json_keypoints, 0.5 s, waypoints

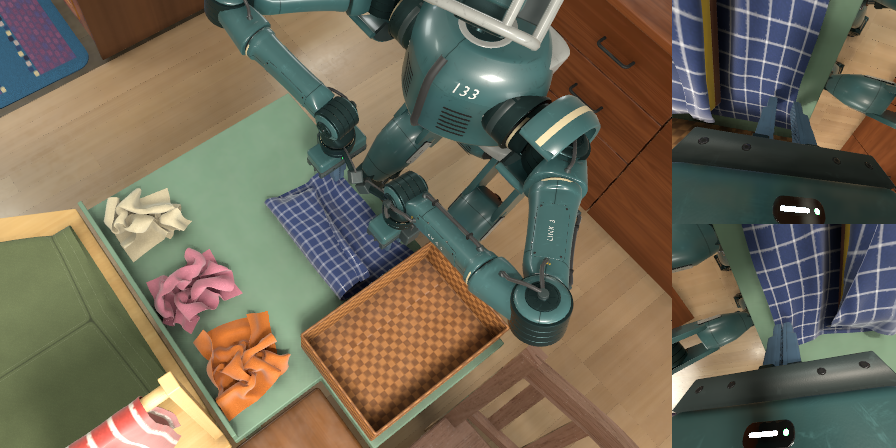R 295 -54 39, -5 1 -100, 100 0 -5, 1. L 291 124 20, -1 -1 -100, -100 -1 1, 20. Base. Camera 734 437 1212, -28 -31 -91, -79 61 4
{"right": {"points": [301.5, -54.9, 158.7, 284.8, -54.3, 39.4, 306.1, -54.4, 38.4]}, "left": {"points": [292.5, 124.7, 139.7, 271.2, 123.9, 19.9, 311.6, 124.2, 19.5]}, "base": [0.0, 0.0, 0.000]}

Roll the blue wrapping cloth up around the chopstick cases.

{"right": {"points": [301.5, -55.0, 158.6, 285.5, -54.3, 39.3, 305.5, -54.4, 38.3]}, "left": {"points": [292.4, 124.7, 133.7, 271.1, 123.9, 13.9, 311.5, 124.2, 13.5]}}
